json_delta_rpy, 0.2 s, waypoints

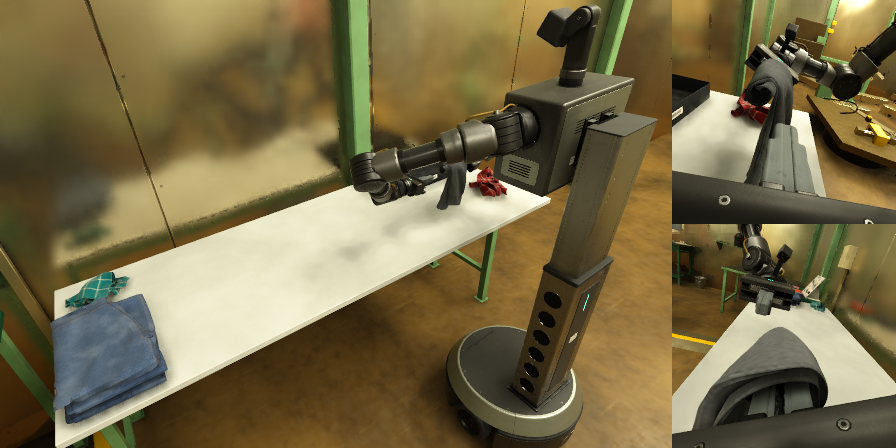R 474 -23 245, 4 100 -5, 89 -1 46, 4. L 442 131 246, 0 -100 -7, -100 0 0, 0. Base. Camera -567 1183 964, 72 -43 -54, -55 -83 -7

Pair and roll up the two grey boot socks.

{"right": {"position": {"x": 1.0, "y": 0.7, "z": -0.2}, "rotation": {"roll": 0.0, "pitch": 0.2, "yaw": 0.0}, "grip": 0.00}, "left": {"position": {"x": -30.1, "y": -60.3, "z": 2.8}, "rotation": {"roll": 0.8, "pitch": -0.3, "yaw": 0.6}}, "base": {"forward": -0.2, "left": 0.0, "turn_left": 0.0}}
